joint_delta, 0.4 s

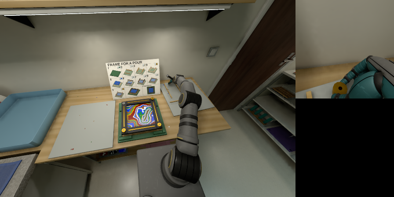R joints 25 65 14 50 -8 20 36, 726 -175 35, 35 36 -87, 72 -70 0, 9, tips 13 24 104, 13 55 105, 5 37 57. Torso joints 584. Base. Head -9 49. Camera 18 147 654, 65 -10 -75, -15 -99 0

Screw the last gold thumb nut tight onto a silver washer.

R501493500504501503500491t500509498i501492498m500500497 E500499
